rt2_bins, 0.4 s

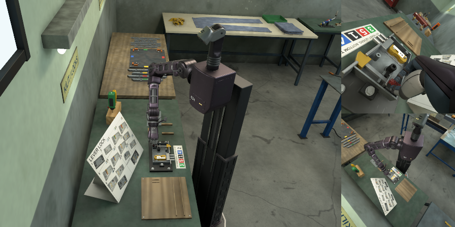R 223 -211 36, 0 0 -100, 50 87 0, 2, tips 13 29 104, 13 51 105, 6 38 54, -9 35 48, -18 35 44. Base. Camera 1017 941 1270, -50 -64 -58, -82 57 7

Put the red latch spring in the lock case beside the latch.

0 128 128 122 128 128 128 255 128 128 128 128 128 128 128 128 128 128 128 128 128 128 128 128 128 128
